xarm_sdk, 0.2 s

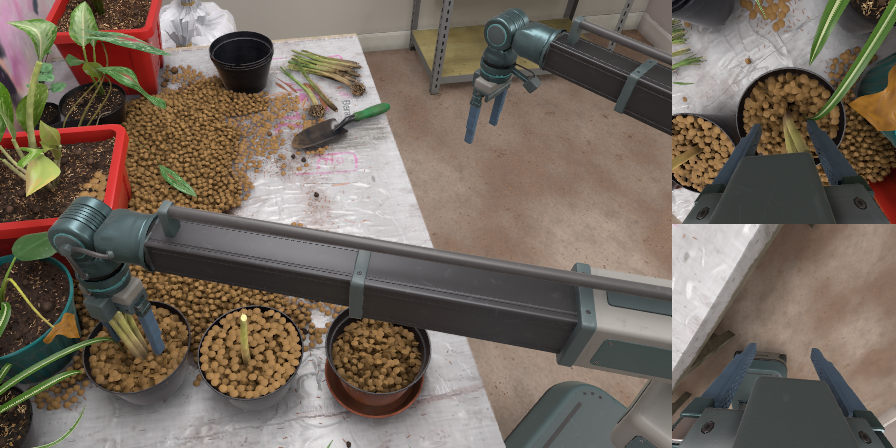R 685 -167 114, 0 0 -100, 0 -100 0, 80. L 737 665 115, -11 3 -99, 89 45 -9, 66. Camera 197 748 892, 48 -46 -74, -69 -73 0
right.set_servo_cartesian([684.9, -167.4, 113.9, 179.9, 0.1, 0.0])
right.set_gripper_position(850)
left.set_servo_cartesian([737.3, 664.6, 114.9, -175.0, -4.6, 116.5])
left.set_gripper_position(706)

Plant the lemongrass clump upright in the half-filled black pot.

right.set_servo_cartesian([685.0, -167.4, 113.7, 180.0, 0.1, 0.0])
left.set_servo_cartesian([737.5, 664.4, 114.5, -175.4, -4.7, 116.5])
left.set_gripper_position(652)
